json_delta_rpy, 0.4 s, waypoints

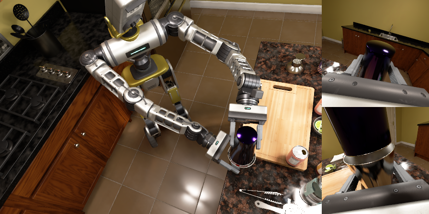R 723 163 116, 84 51 -17, 52 -85 0, 82. L 724 155 294, 80 -57 -17, -58 -81 0, 64. Camera 914 -52 952, -56 4 -83, 37 90 -21

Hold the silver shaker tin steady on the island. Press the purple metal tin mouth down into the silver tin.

{"right": {"position": {"x": 0.0, "y": -0.1, "z": 1.1}, "rotation": {"roll": 0.0, "pitch": -0.1, "yaw": 0.0}, "grip": 0.65}, "left": {"position": {"x": -0.8, "y": 0.8, "z": -9.9}, "rotation": {"roll": 0.0, "pitch": -0.1, "yaw": 0.0}, "grip": 0.49}}
